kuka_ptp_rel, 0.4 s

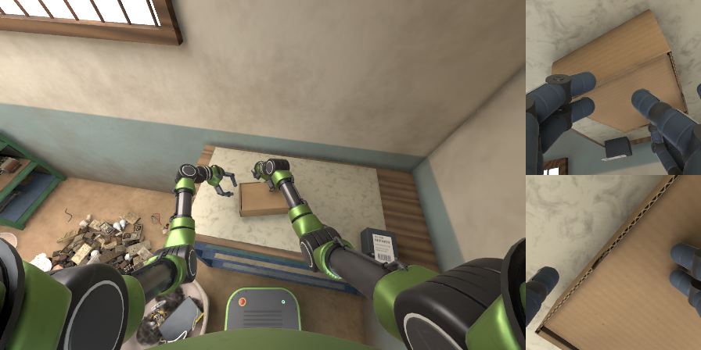R joints -19 22 65 25 -48 136, 639 -2 958, 11 0 -99, -64 -77 -7, 91, tips 0 -54 146, 12 53 147, -12 54 146. L joints 10 14 73 58 -67 136, 586 147 984, -8 -54 -84, 86 -46 21, 29, tips 0 24 145, 12 -22 147, -12 -22 146. Torso joints 826. Base. Head 0 56. Camera 104 1 1820, 56 0 -83, 0 -100 0

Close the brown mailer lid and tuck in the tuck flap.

R: PTP_REL {A1 -0.04, A2 -0.47, A3 3.15, A4 -1.01, A5 -2.39, A6 1.52}
R: GRIP(74.5)
R: SET_thumb({thumb_x 0.0, thumb_y 8.4, thumb_z -1.1})
R: SET_index({index_x 0.0, index_y -10.1, index_z 0.1})
R: SET_middle({middle_x 0.0, middle_y -7.9, middle_z -0.9})
L: PTP_REL {A1 0.69, A2 -1.80, A3 7.12, A4 -2.12, A5 -2.91, A6 1.53}
L: GRIP(24.7)
L: SET_thumb({thumb_x 0.0, thumb_y -4.9, thumb_z -1.5})
L: SET_index({index_x 0.0, index_y 3.9, index_z -0.8})
L: SET_middle({middle_x 0.0, middle_y 2.8, middle_z -0.7})
